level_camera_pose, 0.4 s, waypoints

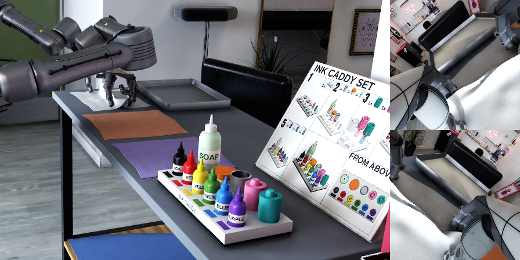R -218 506 1835, 2 100 1, 87 -2 48, 43, tips 13 19 134, 26 79 136, 6 77 136, -11 43 71. L -312 506 1996, 1 100 1, -92 2 -39, 43, tips 14 -20 134, 26 -78 135, 7 -79 135, -11 -43 71. Base. Camera 525, 2 31 95, 100 -6 0
R446626709502600501587498548043t500500500i500500500m500500500r500500500 L422627749501600501408502461043t500500500i500500500m500500500r500500500 B500500500

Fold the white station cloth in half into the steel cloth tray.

R446626709502600501587498548028t501506500i500490500m500492500 L422626749501600501408502461029t501494500i500507500m500508500
